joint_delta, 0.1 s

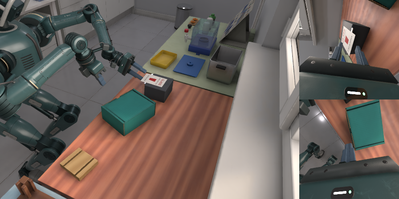R joints 103 48 -76 96 -84 91 1, 514 -195 172, 31 22 -92, 75 -66 10, 0. L joints 107 21 -117 92 -155 42 7, 660 16 88, 88 -30 -36, -34 13 -93, 40. Torso joints 172. Base. Camera 744 -962 733, -3 77 -63, 100 8 5

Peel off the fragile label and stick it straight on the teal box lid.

L499484495469509482497500 B500500500
